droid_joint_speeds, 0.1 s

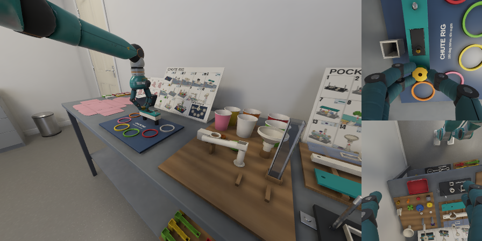R joints 99 104 -54 124 125 -107 -39, 285 -332 370, 0 0 -100, 0 100 0, 126, tips 0 -75 146, 12 74 147, -12 74 147. L joints 57 84 -59 59 -82 78 168, 444 624 85, 0 0 -100, -100 0 0, 16, tips 0 16 145, 12 -17 146, -12 -16 147. Torso joints 480. Base. Head 46 24. Camera 173 66 268, 64 66 -41, 72 -70 0

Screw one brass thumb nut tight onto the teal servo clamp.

[0.00, 0.00, 0.00, 0.00, 0.00, 0.00, 0.00, 0.00, 0.000, 0.000, 0.000, 0.000, 0.000, 0.000, 0.000, 0.000, 0.000, -0.02, -0.01, 0.05, -0.01, -0.02, 0.02, -1.44, 1.00, 0.000, -0.012, -0.004, 0.000, 0.011, -0.004, 0.000, 0.000, 0.000, 0.000, 0.000, 0.000, 0.00, 0.00, 0.00]
